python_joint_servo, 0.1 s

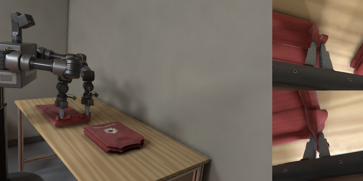R joints 89 8 -114 122 -70 -13 -8, 364 -86 87, 0 0 -100, 50 -87 0, 8. L joints 88 -2 -110 75 -70 3 18, 532 12 85, 1 0 -100, 50 -86 0, 9. Torso joints 790. Base. Camera 608 -1689 665, 16 96 -22, 99 -14 10
right.servo_j([1.551, 0.145, -1.984, 2.126, -1.222, -0.233, -0.148])
right.gripper.move(0.008)
left.servo_j([1.531, -0.037, -1.925, 1.308, -1.217, 0.044, 0.317])
left.gripper.move(0.009)
torso.move(0.790)
base.move(0.000, 0.000, 0.000)

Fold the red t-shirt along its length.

right.servo_j([1.589, 0.083, -1.966, 2.151, -1.228, -0.195, -0.062])
right.gripper.move(0.007)
left.servo_j([1.584, 0.019, -1.942, 1.432, -1.205, 0.060, 0.378])
left.gripper.move(0.007)
